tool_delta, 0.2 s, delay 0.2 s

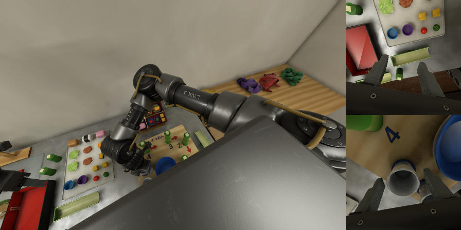R -151 640 111, 0 100 -1, 97 0 -23, 72. L -483 459 34, 0 100 0, 100 0 -7, 54. Base. Camera 711, 0 82 57, 100 0 0

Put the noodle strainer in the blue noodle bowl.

R543516423500500500500 L430436529500500466484 B500500500
